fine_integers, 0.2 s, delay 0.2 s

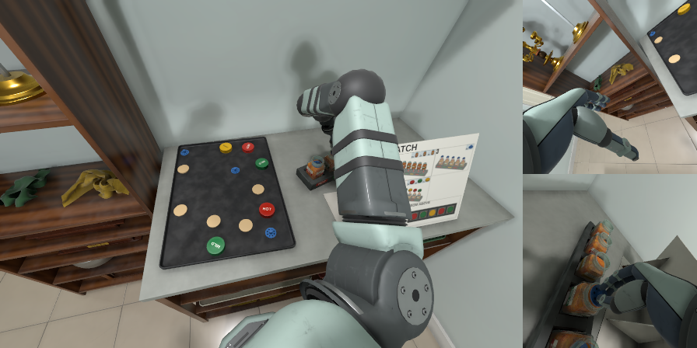R 383 -631 127, 0 1 -100, -58 -82 -1, 5, tips 13 30 104, 20 48 105, 5 48 105, -8 35 50. L 380 228 321, 0 0 -100, -100 0 0, 81, tips 13 10 103, 18 -89 104, 3 -89 105, -11 -90 102. Base. Head -39 49. Camera 115 -50 640, 51 -41 -75, -63 -78 0
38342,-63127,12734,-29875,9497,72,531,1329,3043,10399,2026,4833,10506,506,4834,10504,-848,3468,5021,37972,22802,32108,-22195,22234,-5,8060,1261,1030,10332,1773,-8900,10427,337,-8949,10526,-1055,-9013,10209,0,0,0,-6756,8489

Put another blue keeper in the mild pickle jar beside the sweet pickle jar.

38382,-63103,11224,-29873,9484,65,0,1366,3438,10326,1971,4584,10428,500,4585,10384,-849,3470,5011,37954,22793,32111,-22197,22235,-18,8060,1262,1029,10332,1773,-8900,10427,337,-8949,10526,-1055,-9013,10209,-5,-11,0,-6744,8487
